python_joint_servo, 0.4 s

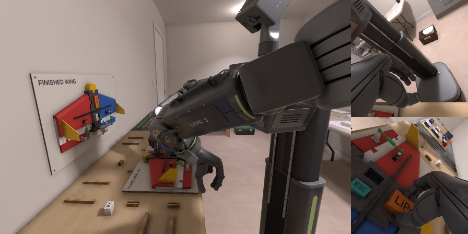R joints 73 71 -99 104 111 -42 -60, 436 -267 54, 0 -2 -100, 26 97 -1, 28, tips 13 16 105, 20 56 105, 5 56 106, -9 36 47, -18 35 43. L joints 107 50 -124 114 128 -80 -116, 343 200 151, 0 0 -100, 97 25 0, 22, tips 13 -22 104, 20 -56 105, 6 -56 105, -8 -34 55, -18 -33 50. Torso joints 787. Base. Camera 489 564 426, -17 -96 -23, -98 18 -3
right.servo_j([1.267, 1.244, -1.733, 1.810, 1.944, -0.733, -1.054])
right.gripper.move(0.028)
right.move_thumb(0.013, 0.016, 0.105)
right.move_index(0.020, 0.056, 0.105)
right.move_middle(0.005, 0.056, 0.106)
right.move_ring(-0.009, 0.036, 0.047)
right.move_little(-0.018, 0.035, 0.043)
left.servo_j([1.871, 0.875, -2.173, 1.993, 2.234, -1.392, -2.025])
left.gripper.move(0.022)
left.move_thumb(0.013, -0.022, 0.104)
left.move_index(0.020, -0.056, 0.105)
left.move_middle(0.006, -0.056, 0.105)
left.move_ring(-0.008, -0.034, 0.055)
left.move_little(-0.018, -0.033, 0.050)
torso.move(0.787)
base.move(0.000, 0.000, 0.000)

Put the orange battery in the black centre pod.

right.servo_j([1.257, 1.238, -1.734, 1.803, 1.943, -0.723, -1.060])
right.gripper.move(0.013)
right.move_thumb(0.014, 0.024, 0.103)
right.move_index(0.019, 0.052, 0.104)
right.move_middle(0.005, 0.052, 0.104)
right.move_little(-0.018, 0.036, 0.042)
left.move_index(0.020, -0.057, 0.105)
